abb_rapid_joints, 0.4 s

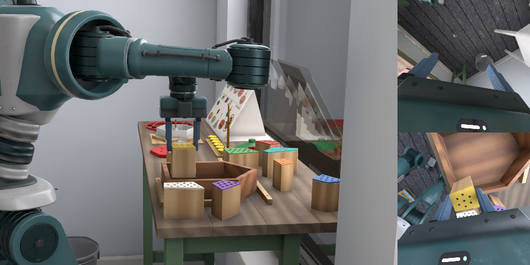R joints 87 60 -92 134 -94 88 22, 321 -205 978, -1 0 -100, 79 -62 -1, 54. L joints 39 108 -31 112 107 -94 12, 305 484 1105, 0 0 -100, 0 100 0, 110. Torso joints 435. Base. Camera -683 -1239 1305, 70 68 -20, 70 -71 1
T_ROB_R: MoveAbsJ [86.7,60.3,-91.8,134.2,-94.0,87.9,22.1], vmax, fine, tool0;
T_ROB_R: g_MoveTo 53.6;
T_ROB_L: MoveAbsJ [39.0,108.2,-30.6,111.9,106.7,-93.7,11.9], vmax, fine, tool0;
T_ROB_L: g_MoveTo 110.0;
Set_torso [434.8];
Set_base [0.0,0.0,0.0];

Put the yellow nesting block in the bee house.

T_ROB_R: MoveAbsJ [82.8,59.5,-96.8,132.5,-100.1,83.3,21.9], vmax, fine, tool0;
T_ROB_R: g_MoveTo 38.0;
Set_base [-0.1,0.2,0.0];
